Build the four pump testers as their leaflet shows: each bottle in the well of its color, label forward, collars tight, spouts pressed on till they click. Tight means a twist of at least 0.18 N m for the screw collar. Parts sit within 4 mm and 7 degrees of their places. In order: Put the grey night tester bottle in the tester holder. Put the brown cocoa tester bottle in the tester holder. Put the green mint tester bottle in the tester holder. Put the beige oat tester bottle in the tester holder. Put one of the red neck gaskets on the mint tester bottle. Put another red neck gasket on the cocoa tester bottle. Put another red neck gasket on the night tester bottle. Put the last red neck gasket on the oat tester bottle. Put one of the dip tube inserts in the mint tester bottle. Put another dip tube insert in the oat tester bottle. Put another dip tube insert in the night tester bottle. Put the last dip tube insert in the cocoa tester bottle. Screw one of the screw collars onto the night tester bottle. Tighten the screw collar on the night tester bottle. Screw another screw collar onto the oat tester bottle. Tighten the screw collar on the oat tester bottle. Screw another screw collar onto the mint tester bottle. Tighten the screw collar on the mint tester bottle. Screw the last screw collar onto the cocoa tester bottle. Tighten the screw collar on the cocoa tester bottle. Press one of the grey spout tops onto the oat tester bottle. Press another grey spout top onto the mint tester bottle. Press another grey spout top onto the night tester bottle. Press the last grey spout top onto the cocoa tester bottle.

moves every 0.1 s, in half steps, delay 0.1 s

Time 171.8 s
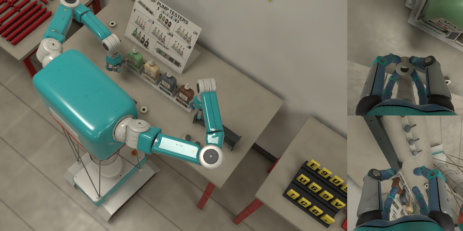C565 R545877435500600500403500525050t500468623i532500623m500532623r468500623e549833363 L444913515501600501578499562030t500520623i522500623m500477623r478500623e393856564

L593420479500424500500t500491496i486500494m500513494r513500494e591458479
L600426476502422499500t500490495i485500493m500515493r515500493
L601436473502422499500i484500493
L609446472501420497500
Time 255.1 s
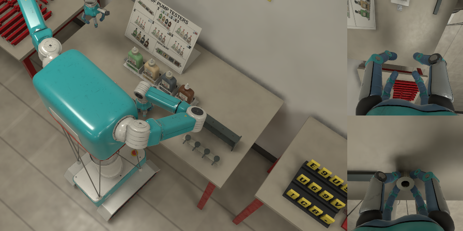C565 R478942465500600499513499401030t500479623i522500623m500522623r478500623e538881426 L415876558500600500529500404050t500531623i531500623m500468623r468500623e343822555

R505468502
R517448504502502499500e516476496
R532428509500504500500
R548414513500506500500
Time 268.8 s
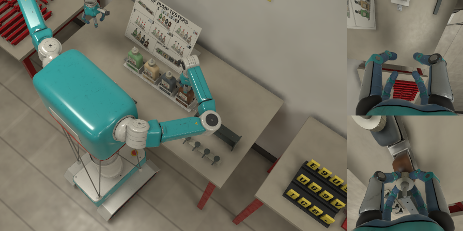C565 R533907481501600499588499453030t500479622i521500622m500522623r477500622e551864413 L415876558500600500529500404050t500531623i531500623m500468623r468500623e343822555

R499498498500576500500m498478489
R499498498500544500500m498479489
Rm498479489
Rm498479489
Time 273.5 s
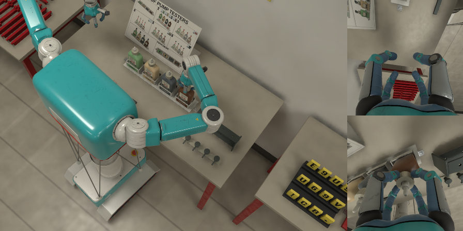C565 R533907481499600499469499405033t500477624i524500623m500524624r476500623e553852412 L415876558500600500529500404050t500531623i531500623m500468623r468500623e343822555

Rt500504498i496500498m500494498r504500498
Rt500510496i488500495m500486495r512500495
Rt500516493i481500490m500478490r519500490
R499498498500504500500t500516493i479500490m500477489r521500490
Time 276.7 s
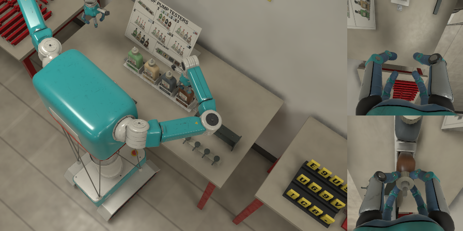C565 R533908481501600500598499519029t500479623i522500622m500521623r479500622e551861412 L415876558500600500529500404050t500531623i531500623m500468623r468500623e343822555

Rt500508497i490500496m500489495r510500496
Rt500499500i499500500m500499500r501500500
Rt500498500i501500500m500501500r499500500
Rt500497500i503500500m500503500r497500500
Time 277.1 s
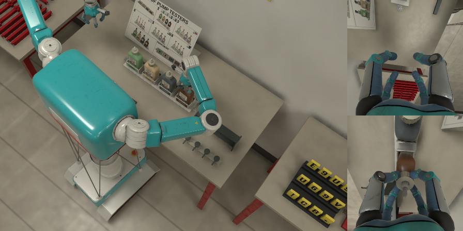C565 R533908481501600499598499518032t500476623i523500623m500522623r477500623e551861412 L415876558500600500529500404050t500531623i531500623m500468623r468500623e343822555

Rt500497500i503500500m500504500r497500500
Rt500496500i505500500m500506500r495500500
hold
hold
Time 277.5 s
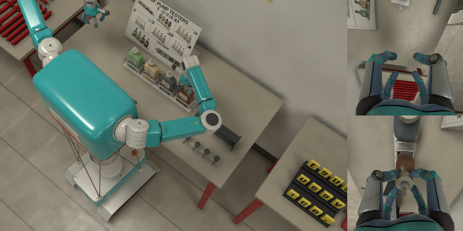C565 R533908481501600500598499517041t500472623i527500623m500527623r473500623e551861412 L415876558500600500529500404050t500531623i531500623m500468623r468500623e343822555

hold
hold
R499488498
R499468498
R499446496
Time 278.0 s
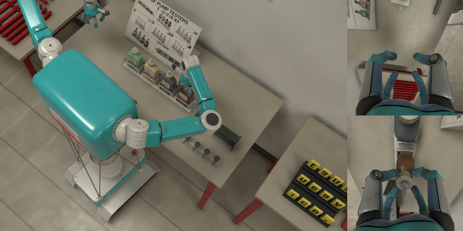C565 R533906481501600499598499517044t500472623i528500623m500529623r472500623e551861412 L415876558499600500529500404050t500531623i531500623m500468623r468500623e343822555

R500426489e509458494
R505430470e515442473
R511450442500502500500e516452448
R516484416e515478419
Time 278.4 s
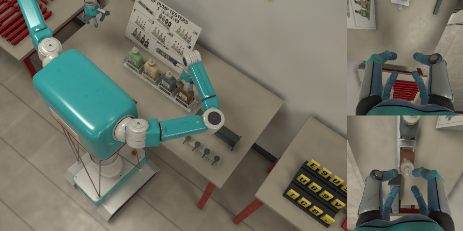C565 R534893477501600500599499517044t500472623i529500623m500529623r472500623e553852410 L415877559499600500529500404050t500531623i531500623m500468623r468500623e343822555

R522516399
R523542394501502502500
R524558396
R521564399498502501500
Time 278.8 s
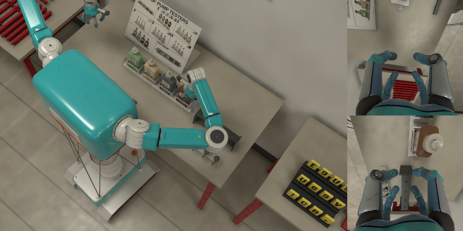C565 R539898456501600500599499515044t500472623i529500623m500529623r472500623e555850389 L415876558499600500529500404050t500531623i531500623m500468623r468500623e343822555

R521568399
R522568403500502500500
R522568403
R521568406500502500500
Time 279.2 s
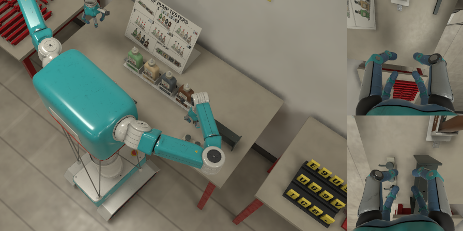C565 R544915432500600500599500514044t500472623i528500623m500529623r472500623e549849361 L415876558499600500529500404050t500531623i531500623m500468623r468500623e343822555

R521568410
R516562427500502500500
R511548453
R505532474
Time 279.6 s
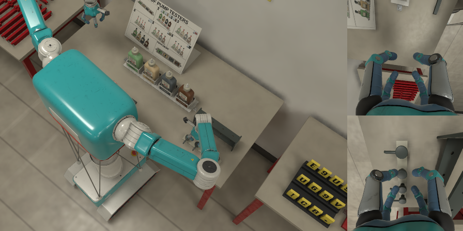C565 R547929417500600500599500513044t500472623i528500623m500529623r472500623e544846350 L415876558500600500529500404050t500531623i531500623m500468623r468500623e343822555

R503514490
R499502498
hold
hold
hold
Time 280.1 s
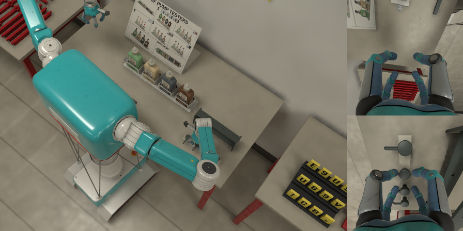C565 R547931415500600500599500513044t500472623i528500623m500529623r472500623e544846350 L415876558500600500529500404050t500531623i531500623m500468623r468500623e343822555

R498504501
R494512502
R496518501500502500500
R498520501
R499520498
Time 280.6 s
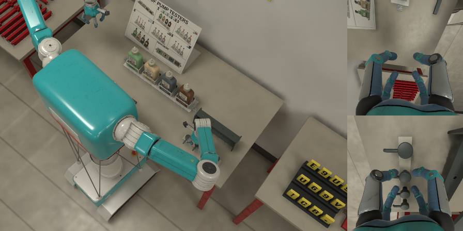C565 R547933416500600500599500512044t500472623i528500623m500529623r472500623e544849351 L415876558500600500529500404050t500531623i531500623m500468623r468500623e343822555

R499516498
R500508500
hold
hold
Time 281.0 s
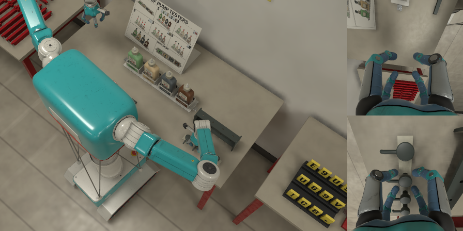C565 R547937416500600500599500512044t500472623i528500623m500529623r472500623e544851351 L415876558500600500529500404050t500531623i531500623m500468623r468500623e343822555

hold
Rt500506500i496500500m500495500r505500500
hold
Ri496500500m500495500
Rt500506500i495500500m500494500r505500500
Rt500505500m500494500r505500500
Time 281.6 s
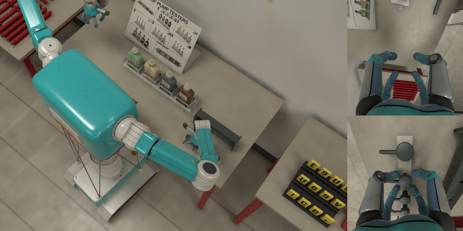C565 R547937416500600500599500512033t500477623i525500623m500524623r476500623e544851351 L415876558500600500529500404050t500531623i531500623m500468623r468500623e343822555

Rt500505500i495500500m500494500
Rt500506500i495500500m500494500r505500500
Rt500500499i495500500m500499499r503500500
Rt500500499i495500500r500500499
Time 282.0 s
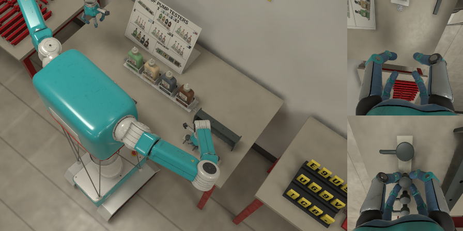C565 R547937416500600500599500512026t500482624i520500623m500521624r480500623e544851351 L415876558500600500529500404050t500531623i531500623m500468623r468500623e343822555

Rt500505498i497500499m500493497r504500498
Rt500511496i491500495m500486494r511500495
Rt500513495i488500494m500483493r515500494
R497492499i488500494
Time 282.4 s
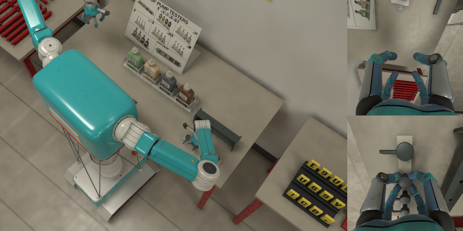C565 R547937416500600500599500512024t500482624i519500623m500520623r480500623e544851351 L415876558500600500529500404050t500531623i531500623m500468623r468500623e343822555

R497480499t500511495
R496458506
R490438517
R476428537
